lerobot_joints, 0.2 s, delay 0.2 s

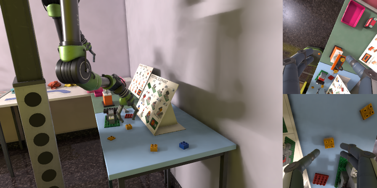R joints -43 -15 92 -37 -58 -112, 337 -53 60, -3 0 -100, -98 18 3, 51, tips 0 -35 145, 12 34 146, -12 34 146. L joints 66 13 113 35 -102 133, 325 613 363, 0 0 -100, 100 8 0, 84, tips 0 51 146, 12 -50 147, -12 -50 147. Torso joints 830. Base. Camera -111 -1032 492, 47 84 -26, 86 -50 -6
{"right_j1.pos": -43.1, "right_j2.pos": -15.1, "right_j3.pos": 92.0, "right_j4.pos": -36.5, "right_j5.pos": -57.5, "right_j6.pos": -111.6, "right_grip.pos": 41, "right_thumb_x.pos": 0.0, "right_thumb_y.pos": -34.5, "right_thumb_z.pos": 145.2, "right_index_x.pos": 11.5, "right_index_y.pos": 34.2, "right_index_z.pos": 146.3, "right_middle_x.pos": -11.5, "right_middle_y.pos": 33.8, "right_middle_z.pos": 146.3, "left_j1.pos": 65.9, "left_j2.pos": 13.3, "left_j3.pos": 112.8, "left_j4.pos": 35.3, "left_j5.pos": -101.6, "left_j6.pos": 133.5, "left_grip.pos": 66, "left_thumb_x.pos": 0.0, "left_thumb_y.pos": 50.8, "left_thumb_z.pos": 145.6, "left_index_x.pos": 11.5, "left_index_y.pos": -50.1, "left_index_z.pos": 146.8, "left_middle_x.pos": -11.5, "left_middle_y.pos": -50.0, "left_middle_z.pos": 146.8, "t1.pos": 830.1, "forward.pos": 0.0, "left.pos": 0.0, "turn_left.pos": 0.0}

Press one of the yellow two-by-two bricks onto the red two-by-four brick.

{"right_j1.pos": -42.6, "right_j2.pos": -13.8, "right_j3.pos": 84.7, "right_j4.pos": -38.9, "right_j5.pos": -50.6, "right_j6.pos": -109.9, "right_grip.pos": 32, "right_thumb_x.pos": 0.0, "right_thumb_y.pos": -28.0, "right_thumb_z.pos": 145.2, "right_index_x.pos": 11.5, "right_index_y.pos": 28.2, "right_index_z.pos": 146.3, "right_middle_x.pos": -11.5, "right_middle_y.pos": 27.3, "right_middle_z.pos": 146.4, "left_j1.pos": 65.9, "left_j2.pos": 13.3, "left_j3.pos": 112.8, "left_j4.pos": 35.3, "left_j5.pos": -101.6, "left_j6.pos": 133.5, "left_grip.pos": 67, "left_thumb_x.pos": 0.0, "left_thumb_y.pos": 50.8, "left_thumb_z.pos": 145.3, "left_index_x.pos": 11.5, "left_index_y.pos": -49.8, "left_index_z.pos": 146.7, "left_middle_x.pos": -11.5, "left_middle_y.pos": -49.8, "left_middle_z.pos": 146.7, "t1.pos": 830.1, "forward.pos": 0.0, "left.pos": 0.0, "turn_left.pos": 0.0}
